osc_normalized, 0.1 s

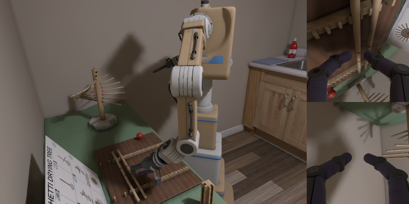R 357 -255 285, 89 11 -44, -7 99 11, 19, tips 0 -18 146, 0 17 147. L 216 514 57, 70 -14 -70, 62 61 49, 19, tips 0 18 146, 0 -18 147. Base. Camera -72 1108 654, 29 -87 -39, -95 -30 -5

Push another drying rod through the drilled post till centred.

[0.002, 0.001, -0.001, 0.000, 0.000, 0.000, 0.70, 0.000, 0.000, 0.000, 0.000, 0.000, 0.000, 0.029, -0.007, -0.030, 0.000, 0.000, 0.000, 0.70, 0.000, 0.000, 0.000, 0.000, 0.000, 0.000, 0.000, 0.000, 0.000]
